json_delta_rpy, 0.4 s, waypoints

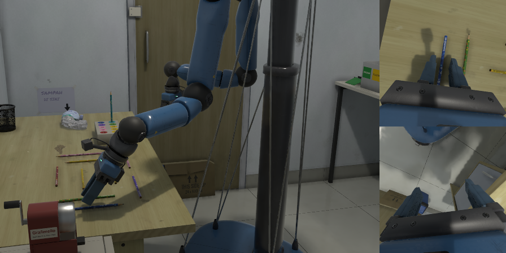R 363 -139 41, 0 0 -100, 32 95 0, 94. L 303 685 38, 48 31 -82, 55 -83 0, 30. Base. Camera -309 1665 576, 30 -91 -28, -95 -31 1

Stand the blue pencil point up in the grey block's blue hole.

{"left": {"position": {"x": -0.2, "y": -0.9, "z": -18.4}}, "base": {"forward": 0.1, "left": 0.0, "turn_left": 0.0}}
